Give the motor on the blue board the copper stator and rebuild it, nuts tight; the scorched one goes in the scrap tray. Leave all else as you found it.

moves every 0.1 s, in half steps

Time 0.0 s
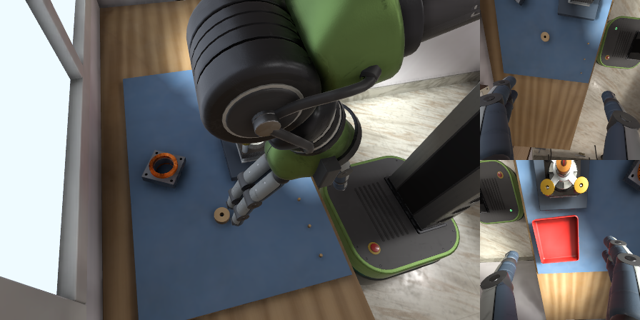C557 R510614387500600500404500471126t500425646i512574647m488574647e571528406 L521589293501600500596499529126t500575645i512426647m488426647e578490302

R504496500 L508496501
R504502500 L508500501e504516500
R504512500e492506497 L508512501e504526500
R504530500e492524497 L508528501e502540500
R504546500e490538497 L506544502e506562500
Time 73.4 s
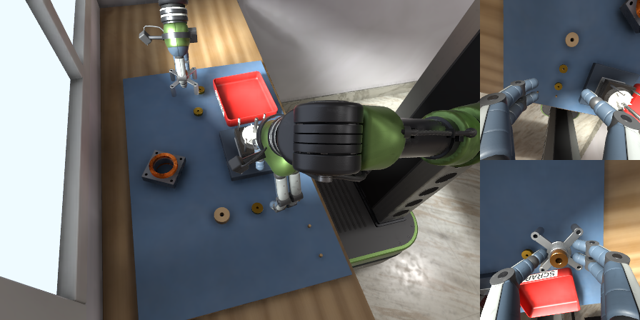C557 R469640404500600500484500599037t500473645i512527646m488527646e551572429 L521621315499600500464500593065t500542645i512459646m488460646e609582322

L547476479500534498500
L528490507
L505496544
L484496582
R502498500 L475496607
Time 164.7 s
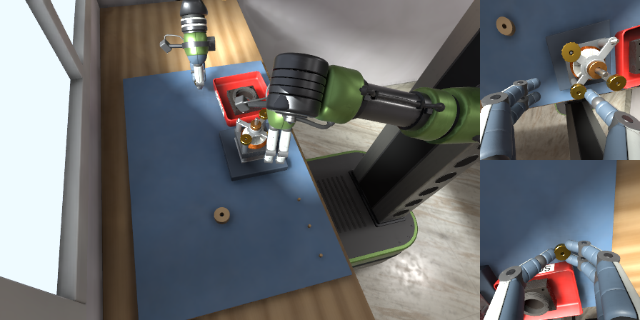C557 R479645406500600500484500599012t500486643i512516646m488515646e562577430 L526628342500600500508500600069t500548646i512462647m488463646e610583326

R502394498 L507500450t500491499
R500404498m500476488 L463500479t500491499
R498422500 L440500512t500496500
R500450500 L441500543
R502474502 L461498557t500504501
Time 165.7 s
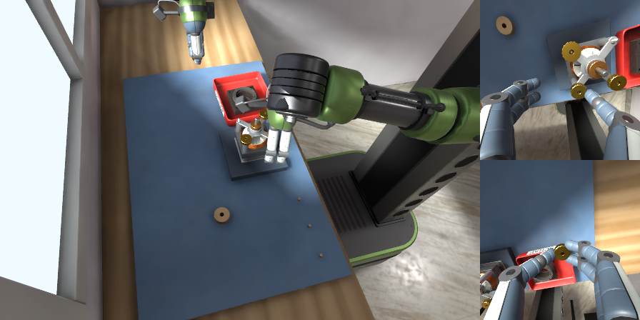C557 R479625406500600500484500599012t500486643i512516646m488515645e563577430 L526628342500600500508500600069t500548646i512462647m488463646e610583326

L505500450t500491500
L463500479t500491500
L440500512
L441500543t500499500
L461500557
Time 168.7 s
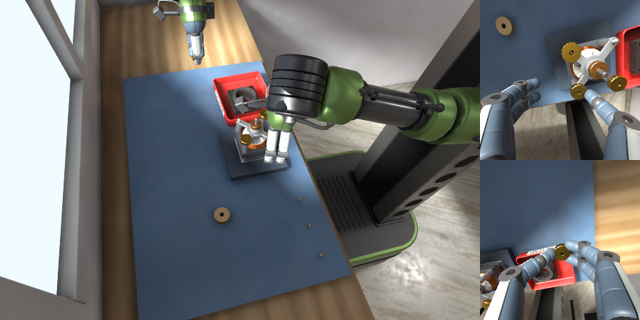C557 R479626406500600500484500599012t500486643i512516646m488514645e563577430 L526628342500600500508500600069t500548646i512462647m488463646e610583326

L507500442t500491500
L461500473t500491499
L434500510t500496500
L435500544t500499500
L458498561
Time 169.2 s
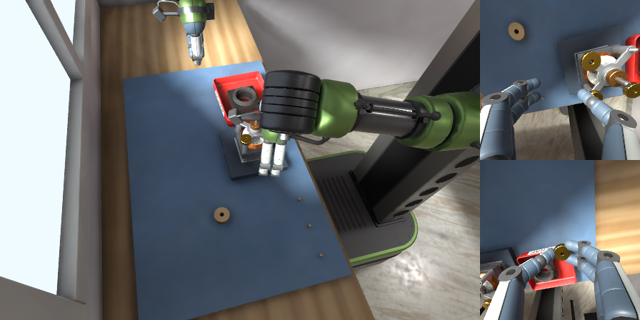C557 R479625405500600500484500599012t500486643i512516646m488514645e562577430 L520629337500600500508500600056t500536645i512462647m488463646e604582325

L507498556t500504500
L543498537t500502500
L548498519
Lt500503500
L514500498
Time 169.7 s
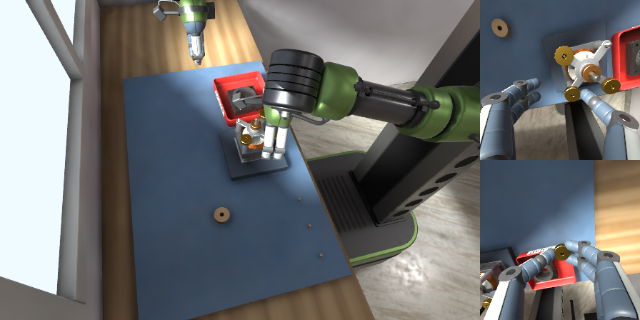C557 R479625405500600500484500599012t500486643i512516646m488514645e562577430 L523629345500600500508500600061t500540645i512462647m488463646e608582326

hold
Rt500524488m500474487 L502500498t500499500
Lt500498500
hold
Lt500498500
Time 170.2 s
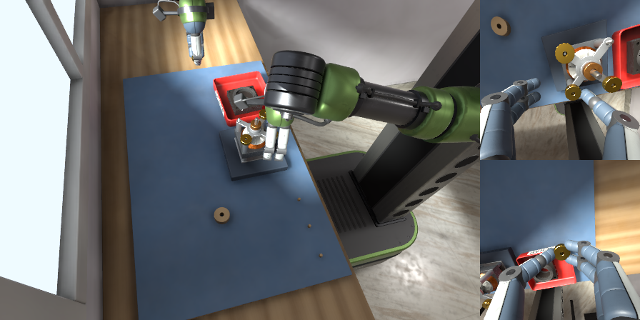C557 R479625405500600500484500599012t500486643i512515646m488514645e562577430 L524629345500600500508500600061t500540645i512462647m488463646e608582326

R504498498 Lt500498500
Rt500524488i500476489m500476487 Lt500498500
hold
Lt500497500
hold
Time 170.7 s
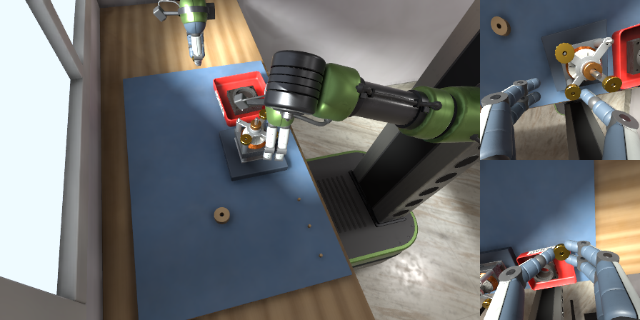C557 R479625405500600500484500599012t500485644i512515646m488514645e563577430 L524629345500600500508500600060t500540645i512462647m488463646e608582326

Rt500523488i500478489m500477488
hold
L514498484
L537498457
L540498437
L520500432t500493500
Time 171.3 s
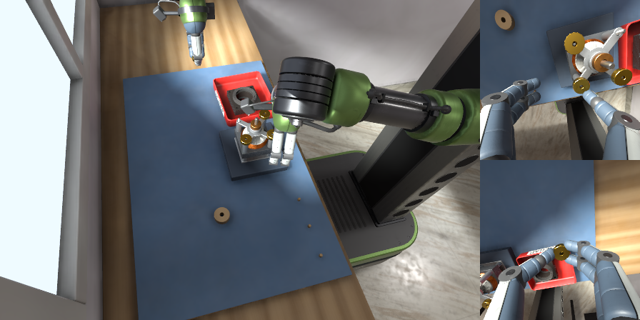C557 R479626405500600500484500599012t500485644i512515645m488513645e563577430 L528629340500600500508500600064t500544646i512462647m488463646e612583326

L479500455t500491500
L442500493t500498500
L431500530t500502500
L443498557
L481498558
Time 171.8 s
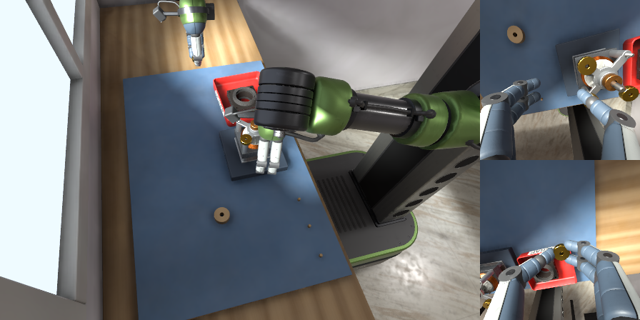C557 R479626405500600500484500599012t500485644i512515645m488513645e562577430 L518629339500600500508500600056t500536645i512462647m488463646e603581325

R504496500 L527498541t500505500
L560498506t500502500
L575498470t500504500
L563500446
L532502437t500493500
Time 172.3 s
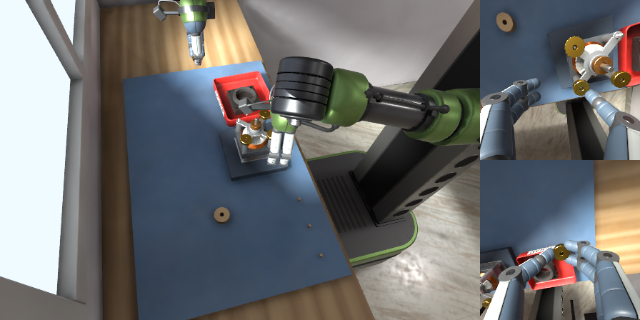C557 R479625405500600500484500599012t500485644i512515645m488513645e563577430 L527628341500600500508500600068t500548645i512462647m488463646e612583326

L483502456t500490500
L444502491
L431500528t500498500
L443498557
L480496560t500504500
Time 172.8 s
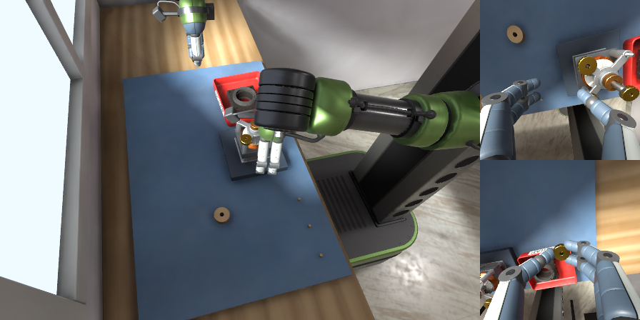C557 R479625404500600500484500599012t500485644i512515645m488513645e562577430 L519629339500600500508500600057t500536645i512462647m488463646e603581325

L527496541
L560498504t500502500
L575498470
L563502446t500500501
R502498498 L534504437t500493500
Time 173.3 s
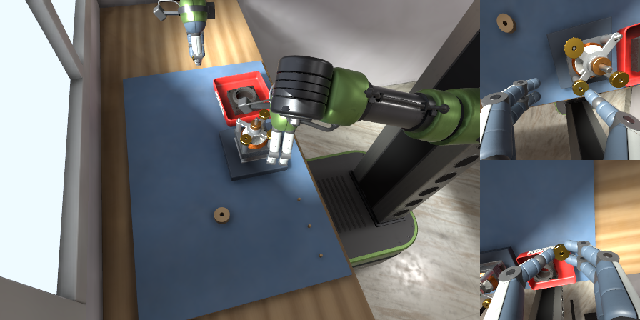C557 R479625405500600500484500599012t500485644i512515645m488513645e563577430 L527628341500600500508500600068t500548645i512462647m488463646e612583326

Rt500525488 L485504454t500490500
L444502491t500494500
L431500528t500498500
L443498555t500501500
L480496560
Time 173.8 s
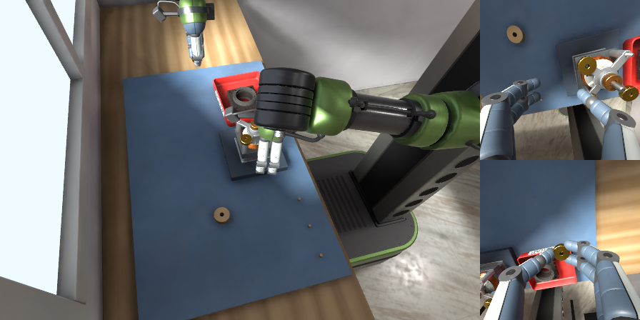C557 R479625405500600500484500599012t500485644i512515645m488513645e562577430 L518629339500600500508500600056t500536645i512462647m488463646e603581325

L529498547t500504500
L551500533500492500500t500490500i500508500m500508500
L543502531500476500500t500488500i500512500m500512500
L525504529500462500500t500499500i500512500m500512500
L509504528500454500500t500497499i500501500m500501500
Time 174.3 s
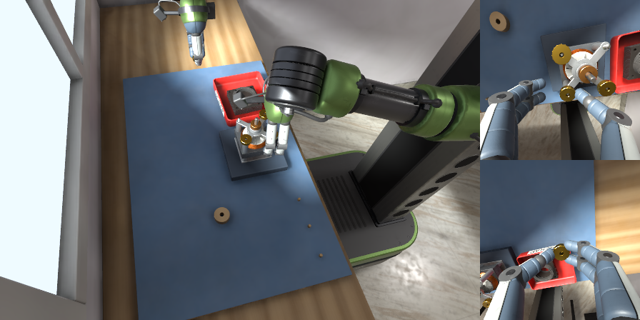C557 R479625405500600500484500599012t500485644i512515645m488513645e563577430 L524629347501600499498501600042t500531646i512472647m488472646e610583327

L503502524502448500500t500481494i500514496m500513497
L504502514502442500500t500464485i500524491m500524491
L502500506500448502500t500500501i500502500m500501500
L502500500500466502500t500504503i500497502m500497502
L504498498500484502500t500510505i500491504m500492504
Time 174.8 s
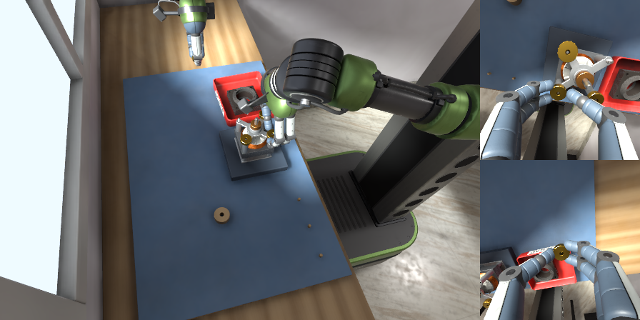C557 R479625405500600500484500599012t500485644i512515645m488513645e562577430 L524629351500600500463500593023t500520643i512481645m488480645e616583327

Lt500505502i500495502m500496502
Lt500495501i500506501m500506501
Lt500495499i500503499m500503499
Lt500483493i500514495m500514495
Rt500524488i500479491 Lt500495500i500505500m500506500
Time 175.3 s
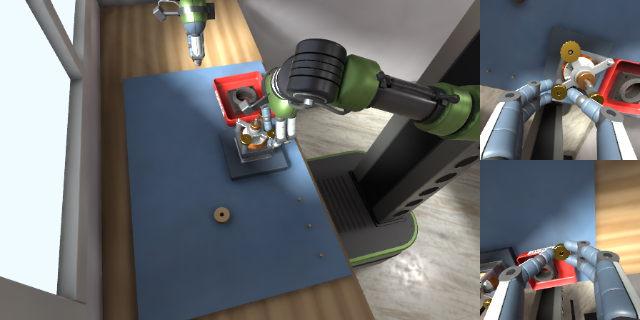C557 R479625405500600500484500599012t500485644i512515645m488513645e562577430 L524629350500600500461500592017t500518644i512483645m488483645e617583327

Lt500503501i500498501m500499501
L502498500t500488495i500509497m500508497
Lt500472484i500522490m500521490
Lt500463475i500530484m500529484
L502498500500522500500t500466477m500527485
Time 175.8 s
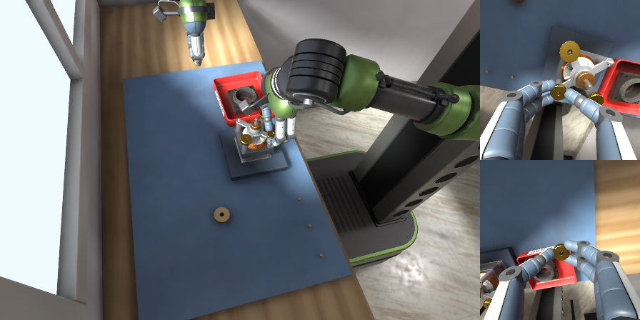C557 R479625405500600500484500599012t500485644i512515646m488513645e562577430 L524630351500600500461500592012t500515643i512485645m488486645e616583327

L502498498500560500500t500466478m500528485
L504498498500596500500t500467479
L504496498500618500500m500528486
L502496498502604500500
L502496498502568500500
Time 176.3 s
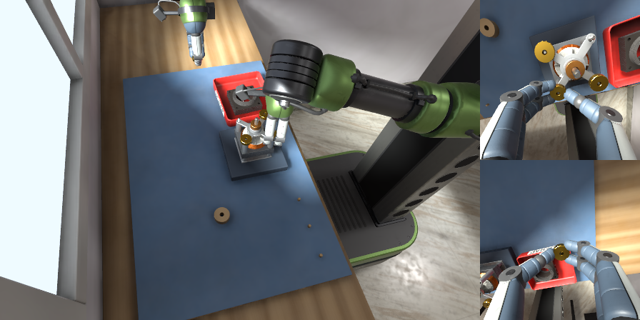C557 R479625405500600500484500599012t500485644i512515646m488513645e563577430 L524630351500600499519501598011t500514642i512486645m488486645e607582327

hold
hold
hold
hold
Lt500482491i500515494m500514494
Lt500501500i500501500m500501500
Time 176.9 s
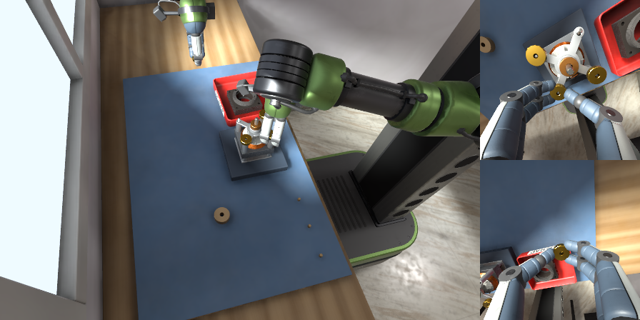C557 R479625405500600500484500599012t500485644i512515646m488513645e563577430 L524630351500600500531500595012t500515642i512485645m488487645e605582327

Lt500501500i500499500m500499500
Lt500502500i500498500m500497500
Lt500502500i500497500m500497500
Rm500478489
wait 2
R510498488500498500500 L502486500t500509501i500491500m500489500
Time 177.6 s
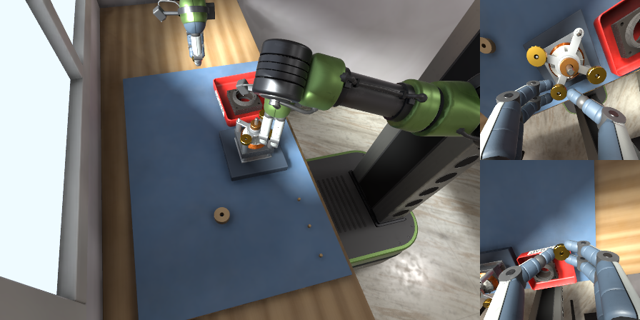C557 R479625405500600500484500599012t500485644i512515646m488513645e563577430 L524629350500600500532500595020t500519643i512481646m488482645e605582327

R521496469 L502460500500498500500t500519502i500482501m500477500
R538494441500496500500 L504438490500488500500m500480501
R550492419500494500500 L511426470500474500500t500511501i500489501m500489501
R560494403 L515432448500462500500i500495500
R565492398500494500500 L522448429500458498500t500502500
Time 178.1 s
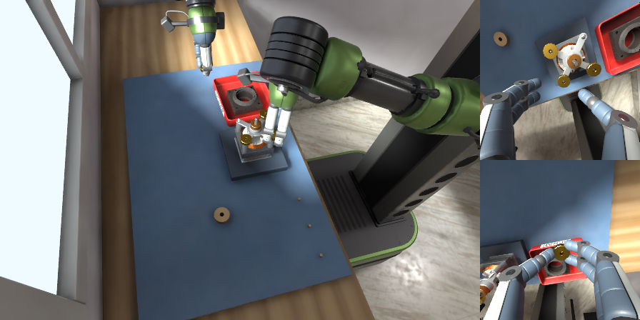C557 R486625393500600500481500598012t500485644i512515646m488513645e567579427 L525618347500600500521500598058t500538645i512463647m488462647e606582327

R565492398498494500500 L524466415500456498500
R563492398498492500500 L524480407500456500500i500499500
R563494398498492500500 L526490405500456500500
R565496398500492500500 L526494405500456500500
R560500406500494500500 L526498405498454500500
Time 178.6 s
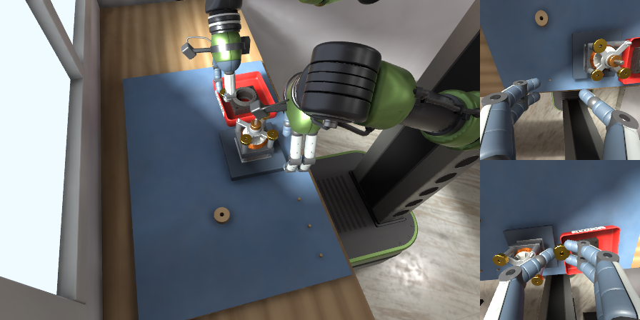C557 R499624372500600500476500597012t500485644i512515646m488513645e574580423 L530614328500600501489499599059t500538645i512462647m488462647e613583324

R552504419498494500500 L524498405498454500500
R537506443498496500500 L524500411498458500500
L520500422498464500500
L515500444498474500500
hold
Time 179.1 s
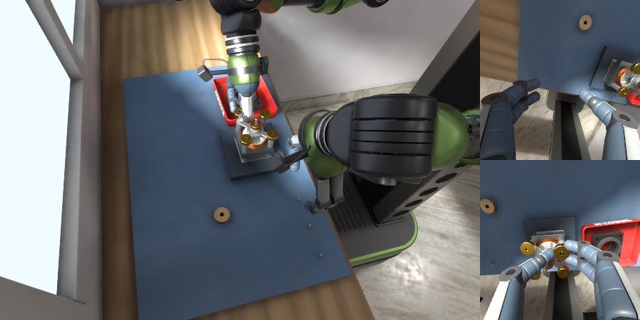C557 R506624360500600500474500596012t500485644i512515646m488513645e576580421 L534614310500600500461500592059t500538645i512462647m488462647e618583324

hold
L502498500
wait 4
R500500502
hold
hold
hold
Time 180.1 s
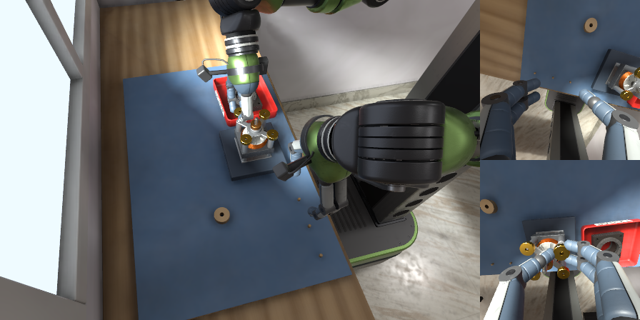C557 R506625360500600500474500596012t500485644i512515646m488513645e575580421 L534614309500600500459500591059t500538645i512462647m488462647e618583324

R502504500
R502512500
R504516500
R504518502
R502518502
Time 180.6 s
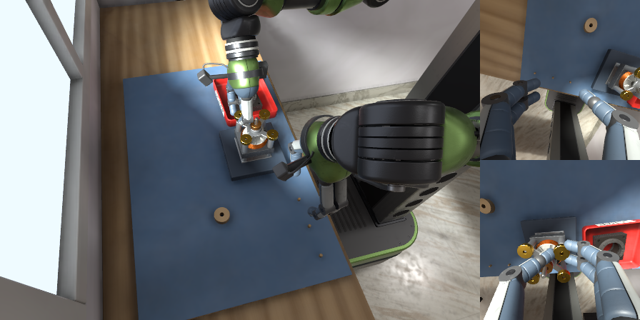C557 R506627360500600500473500596012t500485644i512515646m488513645e576580421 L534614309500600500459500591059t500538645i512462647m488462647e618583324

R502516502500506500500
R502514500500540500500
R502506500500570500500
R502502500500568500500
hold
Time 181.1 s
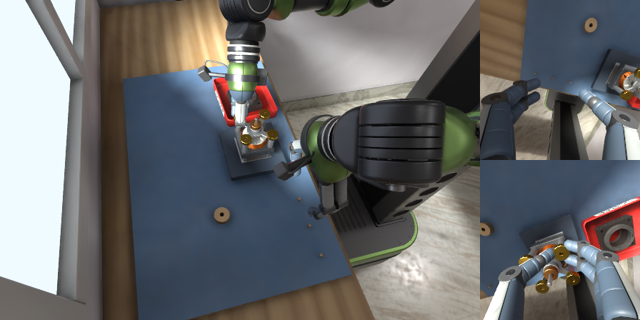C557 R506629360500600500504500600012t500485644i512515646m488513645e580581423 L534614309500600500459500591059t500538645i512462647m488462647e618583324

hold
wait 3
Rt500513495i500489496m500489496 L502498502
R504500502t500501500i500499500m500499500
R502498506t500499500i500501500m500501500
R502498510t500498500i500502500m500502500
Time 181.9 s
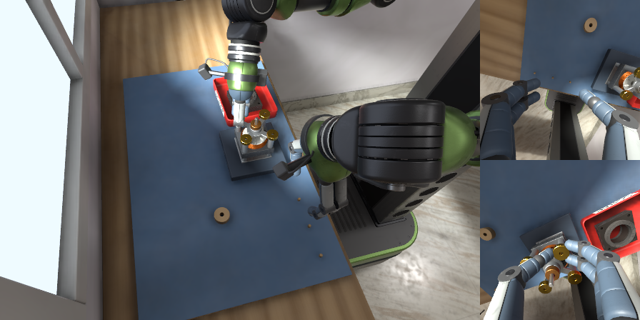C557 R506629360500600500508500600016t500483645i512516646m488515645e581582423 L534614309500600500459500591059t500538645i512462647m488462647e618583324

R502496514t500497500i500504500m500503500
R502496516t500493500i500509500m500509500
R501494520t500482500i500517501m500518501
R503494520t500478499i500518500m500519501
R503494520t500482499i500513500m500514501
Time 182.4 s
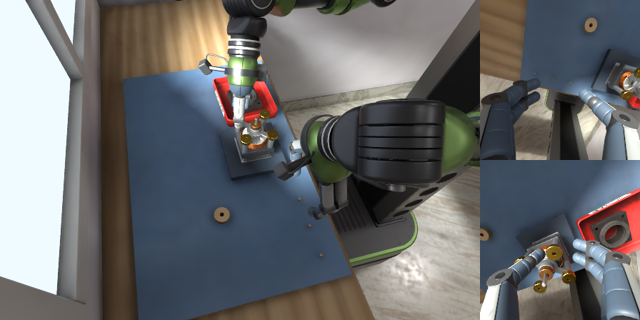C557 R506628363500600500508500600049t500465645i512531647m488530646e582582424 L534614309500600500459500591059t500538645i512462647m488462647e618583324

R499494522t500495500i500507500
R481496540t500502501m500504500
R467498557m500502500
R476500563
R503502554t500507500
